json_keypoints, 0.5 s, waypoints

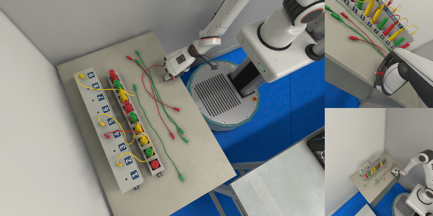R 533 -88 4, 2 -11 -99, 100 1 2, 0, tips 24 53 154, 26 80 156, 9 64 89, -14 61 79, -31 59 72. Base. Camera 849 273 891, -20 -25 -95, -89 45 7
{"arm": {"points": [530.0, -74.7, 123.3, 522.5, -88.0, 3.8, 542.5, -87.8, 4.2], "thumb": [24.4, 52.5, 154.5], "index": [26.1, 79.8, 156.4], "middle": [9.2, 64.0, 88.5], "ring": [-14.1, 61.3, 79.1], "little": [-31.0, 59.3, 71.8]}, "base": [0.0, 0.0, 0.000]}

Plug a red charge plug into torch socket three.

{"arm": {"points": [530.0, -69.1, 119.6, 521.6, -81.5, 0.1, 542.4, -81.4, 0.5], "thumb": [25.5, 58.5, 151.5], "index": [26.9, 71.9, 152.5], "ring": [-14.3, 61.7, 78.5], "little": [-30.4, 59.3, 71.9]}, "base": [0.1, -0.1, -0.001]}
